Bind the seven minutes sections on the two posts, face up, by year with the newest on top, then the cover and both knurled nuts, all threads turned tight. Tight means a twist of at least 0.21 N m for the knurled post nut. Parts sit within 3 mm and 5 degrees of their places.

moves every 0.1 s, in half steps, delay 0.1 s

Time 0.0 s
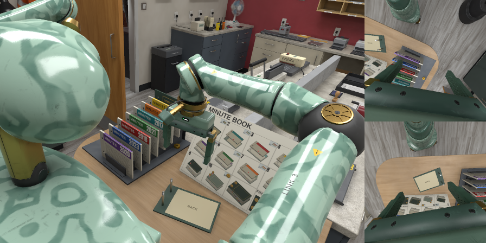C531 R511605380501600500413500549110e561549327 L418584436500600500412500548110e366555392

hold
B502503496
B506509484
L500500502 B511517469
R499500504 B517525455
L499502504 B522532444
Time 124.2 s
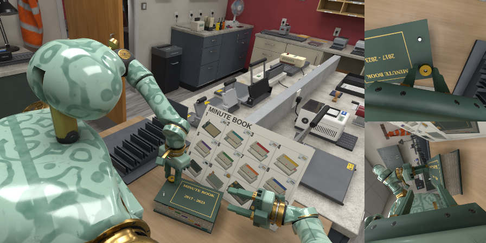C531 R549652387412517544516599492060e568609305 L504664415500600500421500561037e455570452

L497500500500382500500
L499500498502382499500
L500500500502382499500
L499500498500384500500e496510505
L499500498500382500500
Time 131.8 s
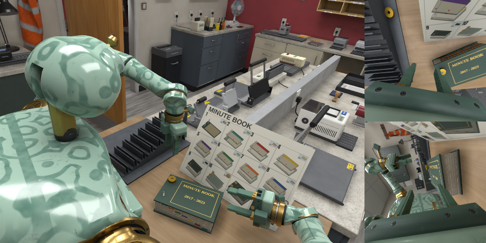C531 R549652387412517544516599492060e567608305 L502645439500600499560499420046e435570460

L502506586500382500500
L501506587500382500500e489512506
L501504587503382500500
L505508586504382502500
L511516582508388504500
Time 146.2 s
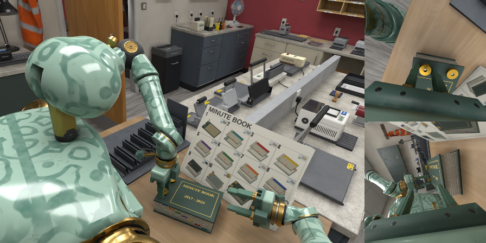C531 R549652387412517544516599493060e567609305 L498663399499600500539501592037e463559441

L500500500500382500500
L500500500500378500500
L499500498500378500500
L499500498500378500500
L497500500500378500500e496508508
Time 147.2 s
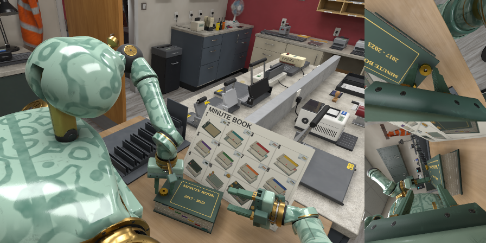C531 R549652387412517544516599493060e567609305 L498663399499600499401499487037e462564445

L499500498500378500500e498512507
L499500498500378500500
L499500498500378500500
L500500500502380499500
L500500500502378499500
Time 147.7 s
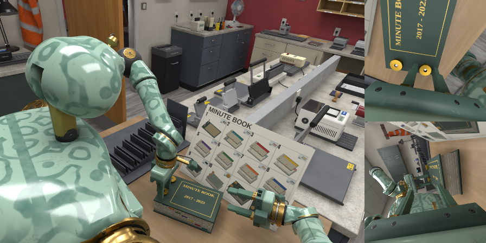C531 R549652387412517544516599493060e567608305 L498663399499600499468499405037e461568448

L499500498500378500500
L499498498500378500500e496516508
L498500501500378500500
L500498500500378500500
L499500498500378500500
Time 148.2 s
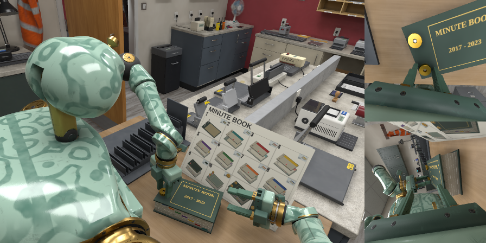C531 R549652387412517544515599493060e567609305 L498663399500600499571500429037e459573450

L499500498501378502500
L497500500501378502500e496524508
L498500501500378500500
L499500498502386499500
L499500498500428500500
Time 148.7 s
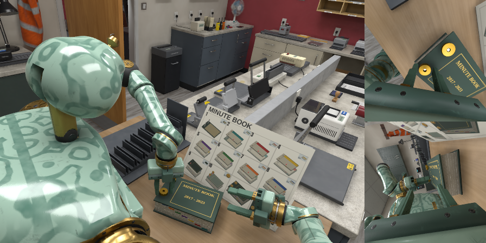C531 R549652387412517544516599493060e567609305 L498663399499600499595501532037e457581453

L500500500500472500500
L500498500
hold
L499498498500510500489
L499500498500550500500e505480494
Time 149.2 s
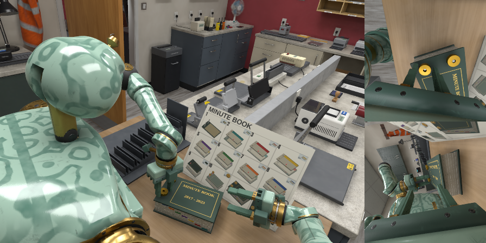C531 R549652387412517544516599493060e567609305 L498663399500600500579500561037e457583454

L500500500500594500500
L500500500500616500500
L500500500500622500500
L500500500500624500500
L500500500500622500500
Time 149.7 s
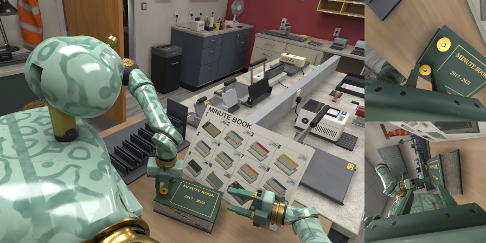C531 R549652387412517544516599493060e567609305 L498663399499600499599501487028e458578452

L500500500500622500500e508472487
L500500500500622500500
L500500500499624498500
L500500500499622498500
L500500500500622500500
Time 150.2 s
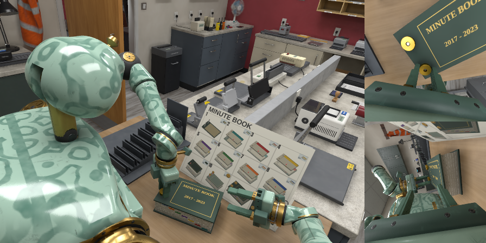C531 R549652387412517544515599493060e567609305 L498663399499600500532500405029e460571449

L500500500500622500500e508474484
L500500500499622498500
L500500500499622498500
L500500500500622500500
L500500500500620500500
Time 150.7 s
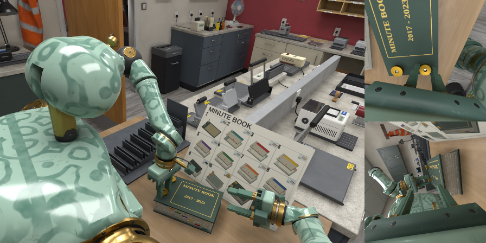C531 R549652387412517544516599493060e567609305 L498663399500600499429499430029e461566446

L500500500500622500500
L500500500500622500500
L500500500500620500500
L500500500500622500500
L500500500500622500500e503484490
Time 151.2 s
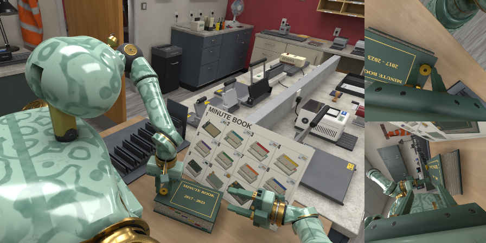C531 R549652387412517544516599493060e567609305 L498663399499600500405499532029e463563444

L500500500500622500500
L500500500500622500500
L500500500500622500500
L500500500500620500500
L500500500500614500500
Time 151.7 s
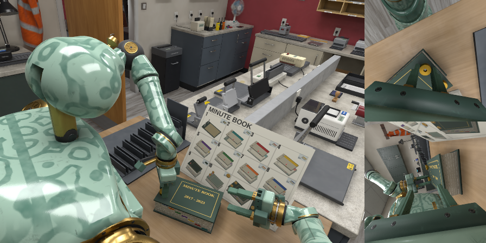C531 R549652387412517544516599493060e567609305 L498663399499600500487500599029e464560441

L500498500500572500500
L500498500500520500508
L500498500500456500500
L500500500500406500500e500502503
L500500500500382500500
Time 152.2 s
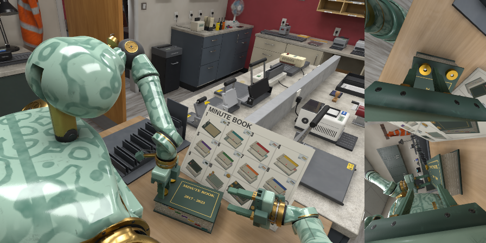C531 R549652387412517544516599493060e567609305 L498663399499600500527500596037e464559441

L499500498500376500500
L499500498500378500500
L497500500500378500500
L500498500500378500500e496508508
L499498498500378500500
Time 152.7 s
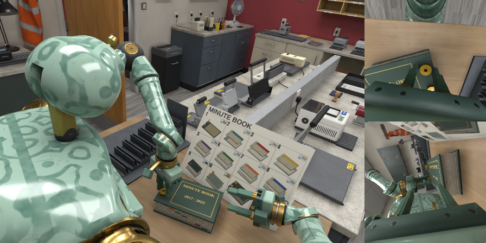C531 R549652387412517544515599492060e567608305 L498663399499600500427500569037e463562443

L499500498500380500500
L497500500502376499500
L498500501502378499500
L499500498500378500500e498512507
L500500500500380500500
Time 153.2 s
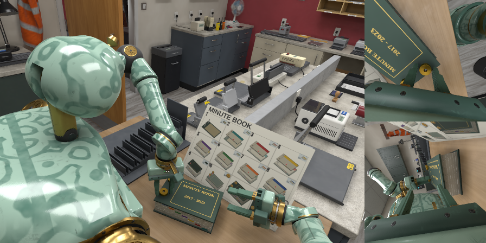C531 R549652387412517544516599493060e567608305 L498663399499600500407499464037e462565445

L500498500500378500500
L500498500502380499500
L499500498502378499500
L499500498500378500500
L499500498500376500500e494518512
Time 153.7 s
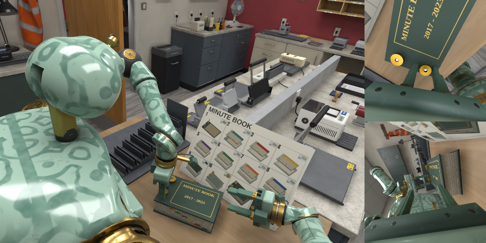C531 R549652387412517544516598493060e567608305 L498663399500600500489500401037e461569448

L498500501500378500500
L499500498500378500500
L499500498500380500500
L500500500501378502500e498518507
L500500500501378502500
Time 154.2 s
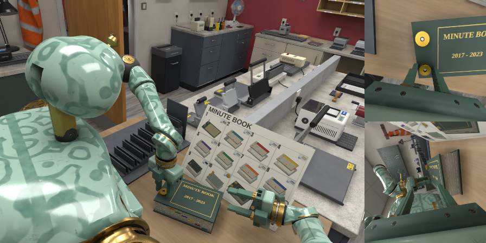C531 R549652387412517544516599492060e567608305 L498663399500600499585500447037e459575451

L499498498502378499500
L497498500502378499500
L498500501500386500500
L500500500500428500500
L499500498500472500500
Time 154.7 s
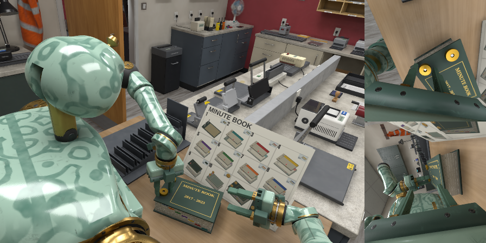C531 R549652387412517544516599492060e567608305 L498663399500600500586500550037e457582454

hold
hold
L500500500500550500489e505480494
L500500500500600500500
L500498500500620500500
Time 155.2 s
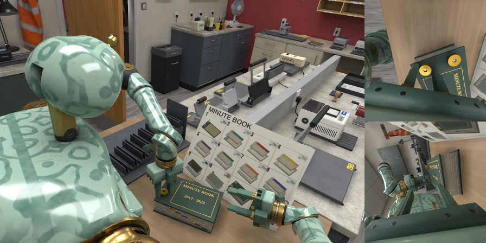C531 R549652387412517544516599492060e567608305 L498663399500600500586501550029e458582453

L500498500500622500500
L500498500500622500500
L500498500500624500500
L500498500500624500500e506470488
L500498500499622498500
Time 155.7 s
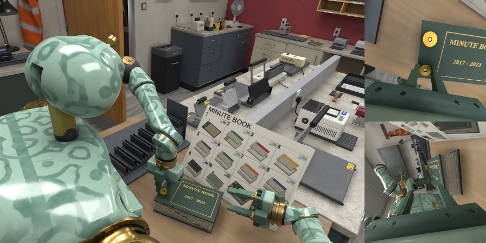C531 R549652387412517544515599493060e567608305 L498663399499600500584501446029e459575451

L500498500499622498500
L500498500499622498500
L500498500500622500500e508472484
L500498500500622500500
L500498500500622500500
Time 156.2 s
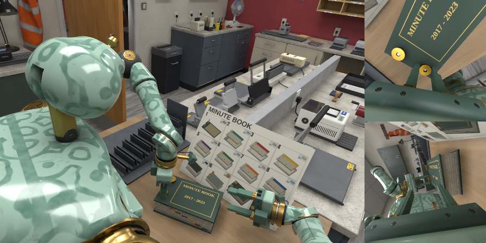C531 R549652387412517544516599493060e567609305 L498663399499600499488499401029e461569448

L500498500499622498500
L500498500499622498500
L500498500500622500500
L500498500500622500500
L500498500500622500500e506482485
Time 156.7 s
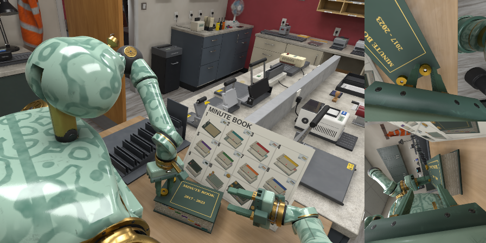C531 R549652387412517544515599493060e567609305 L498664399499600500406499466029e462565445

L500498500500624500500
L500498500500624500500
L500498500499622498500
L500498500499622498500
L500498500500624500500
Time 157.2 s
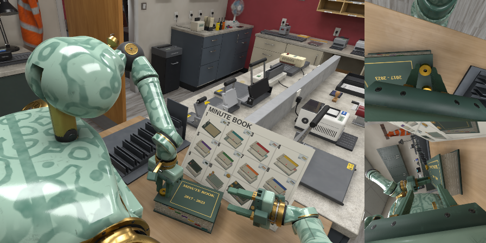C531 R549652387412517544515599493060e567609305 L498664399499600500428500569029e463561442

L500498500500622500500
L500498500500620500500
L500498500500614500500e503486490
L500498500500572500500
L500498500502520499510
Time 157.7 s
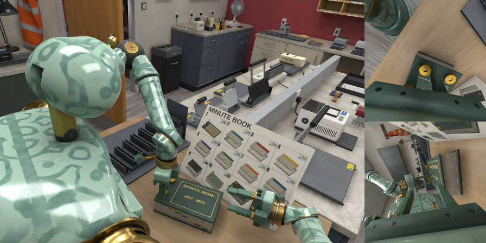C531 R549652387412517544515599493060e567608305 L498664399499600499519501598029e464559440

L500498500502456499508
L499498498500406500500
L499500498500382500500
L498500501500378500500
L500500500500378500500e498506507
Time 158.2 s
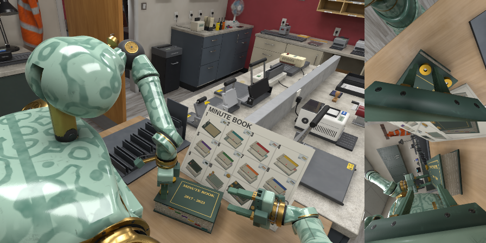C531 R549652387412517544516599492060e567609305 L498663399499600500485500599037e464560441

L499500498500378500500
L499500498500378500500
L498498501500380500500
L498498501500378500500
L499500498502378499500e498510507
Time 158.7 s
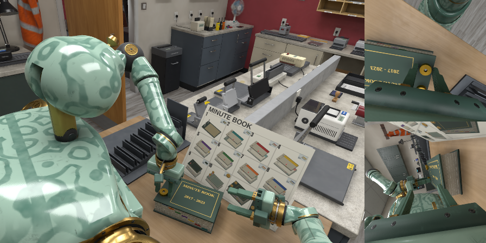C531 R549652387412517544515599493060e567608305 L498664399499600500409499541037e463563443

L499500498502376499500
L499500498500378500500
L500498500500378500500
L500500500500380500500e498510507
L499500498500378500500
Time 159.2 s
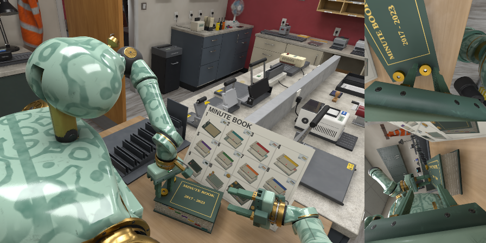C531 R549652387412517544516599493060e567609305 L498663399499600500423499436037e462567446

L499500498500378500500
L498500501502378499500
L498500501502378499500
L499498498500376500500
L499498498500380500500
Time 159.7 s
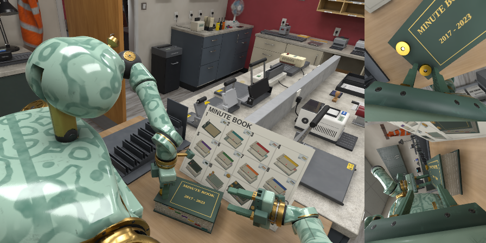C531 R549652387412517544516599492060e567609305 L498664399500600500534500406037e460571449

L499500498501378502500e496522508
L499500498501378502500
L500500500500378500500
L500500500502378499500e494522509
L499500498502378499500
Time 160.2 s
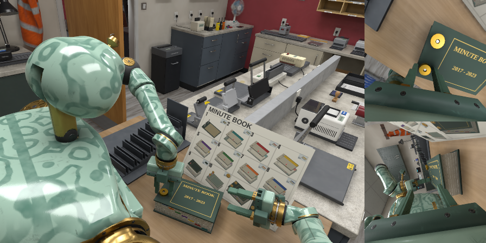C531 R549652387412517544516599493060e567609305 L498663399499600500599501489037e459578452

L499500498500384500500
L497500500500426500500
hold
hold
hold
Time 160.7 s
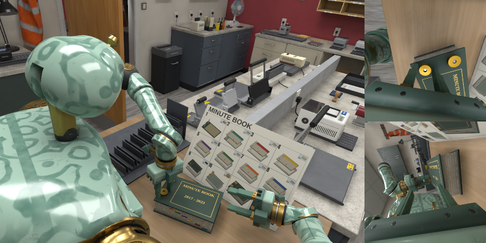C531 R549652387412517544515599492060e567608305 L498663399500600500579500561037e457583454

L500500500500550500489
L500500500500598500500e509470488
L500500500500620500500
L500498500500622500500
L500498500500622500500
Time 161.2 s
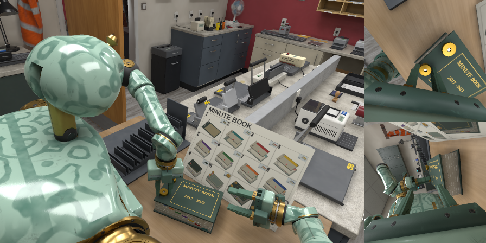C531 R549652387412517544516599493060e567608305 L498664399500600500600500509029e459578452

L500498500500622500500
L500498500500622500500
L500498500500622500500e506474488
L500498500500622500500
L500498500499622498500
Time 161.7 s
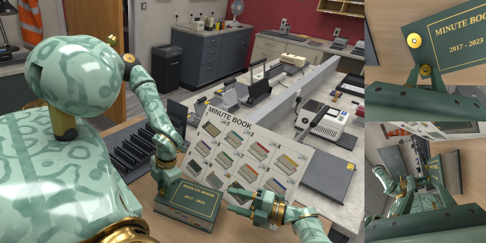C531 R549652387412517544516598493060e567608305 L498664399499600500552500415029e460572449

L500498500499622498500e505474486
L500498500500622500500
L500498500500622500500
L500498500500622500500
L500498500499622498500
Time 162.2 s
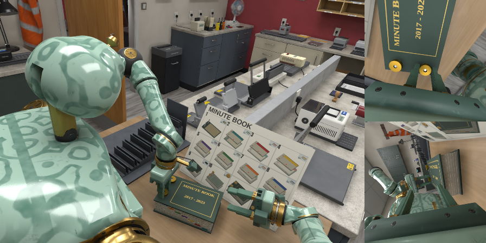C531 R549652387412517544516599493060e567608305 L498664399499600500447499415029e462567446

L500498500499622498500
L500498500500622500500
L500498500500622500500
L500498500500624500500e506482485
L500498500500622500500
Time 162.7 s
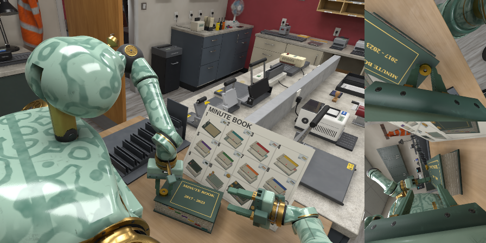C531 R549652387412517544516599493060e567608305 L498664399499600499400499510029e463563444

L500498500500622500500
L500498500500622500500
L500498500499624498500
L500498500499622498500
L500498500500622500500
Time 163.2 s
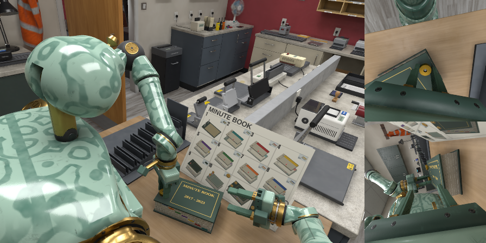C531 R549652387412517544515599493060e567608305 L498664399499600500465500594029e464560441

L500498500500612500500
L500498500500572500500
L500498500502520499510
L500498500502456499508e500496497
L499500498500406500500
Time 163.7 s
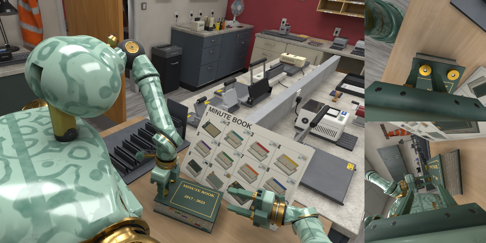C531 R549652387412517544516599493060e567608305 L498664399499600500538500592039e464559440

L499500498500382500500
L500500500500376500500
L498500501500376500500e496506508
L497498500500378500500
L499498498500378500500
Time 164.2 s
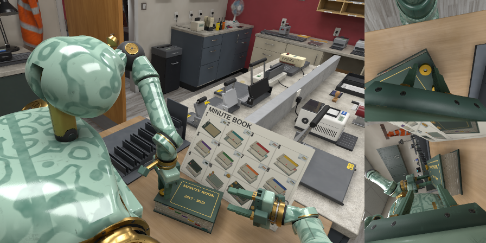C531 R549652387412517544516599492060e567608305 L498664399499600500444500583037e464561442

L499500498500378500500
L500500500500378500500
L500500500500378500500e496508508
L500500500502378499500
L497500500502378499500
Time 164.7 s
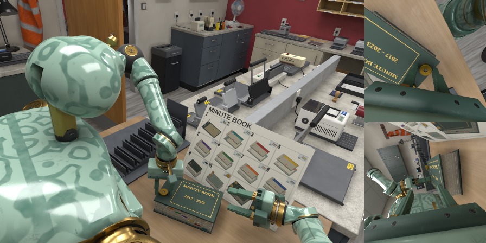C531 R549652387412517544516599492060e567609305 L498664399499600499401499486037e463564444

L497498500500378500500
L499498498500378500500
L500500500500378500500
L500500500500380500500e498516507
L499500498500380500500
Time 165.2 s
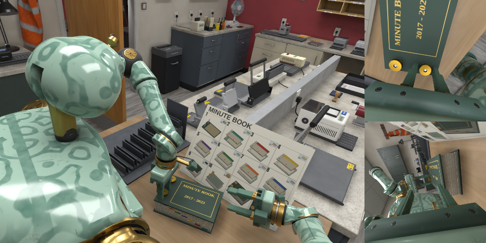C531 R549652387412517544516599493060e567609305 L498664399499600499469499405037e461568447

L499500498502380499500
L499500498502378499500
L500500500500378500500
L499498498500378500500
L497498500500380500500e493518510
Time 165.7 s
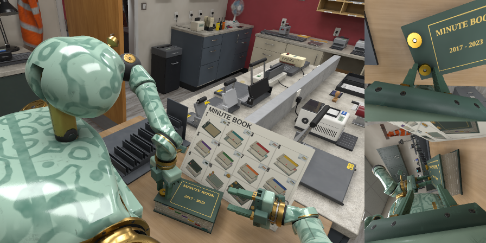C531 R549652387412517544516599492060e567608305 L498664399500600500571500430037e460574450

L497500500500378500500
L500500500500378500500
L500500500501380502500
L500500500501386502500e496524508
L499500498500426500500
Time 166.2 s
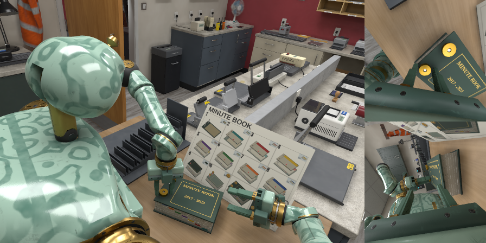C531 R549652387412517544516599492060e567608305 L498664399500600500595501532037e458580453

L499500498500472500500
hold
hold
L500498500500546500463
L500498500499592498500
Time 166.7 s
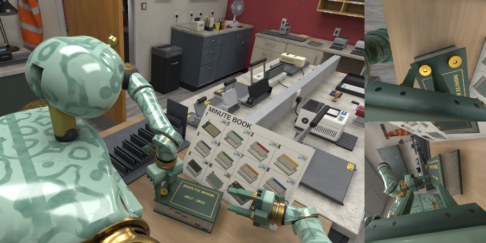C531 R549652387412517544516599493060e567608305 L498664399499600500579501561037e458582453

L500498500499614498500e504470492
L500498500500614500500
L500500500500612500500
L500500500500614500500
L500500500500614500500e509474486
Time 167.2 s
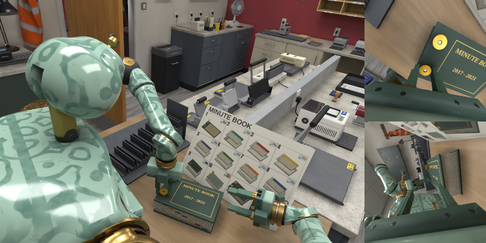C531 R549652387412517544516599493060e567609305 L498664399499600499598501483029e459576451

L500500500499612498500
L500500500499612498500
L500500500499612498500
L500500500499614498500
L500500500499614498500e506478485
